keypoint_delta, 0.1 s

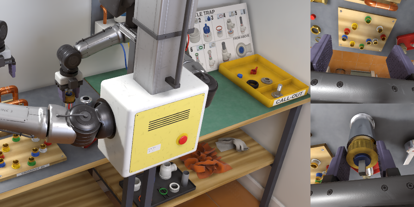R -232 1057 1578, 0 100 0, 83 0 56, 47. L -455 894 1417, 0 100 0, 83 0 56, 94. Camera 1172, 6 56 83, 99 -11 0

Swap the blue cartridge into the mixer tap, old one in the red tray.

R500500500501500532499500468 L500500500
